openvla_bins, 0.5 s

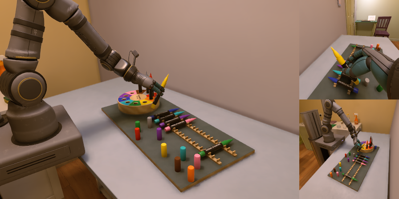R 39 -35 900, 62 44 65, 54 36 -76, 11, tips 13 27 104, 18 51 105, 3 51 106. Base. Camera 474, -7 -91 -40

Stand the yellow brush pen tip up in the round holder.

94 110 162 158 157 71 0 128 128 128 128 128 128 128 127 127 128 128 128
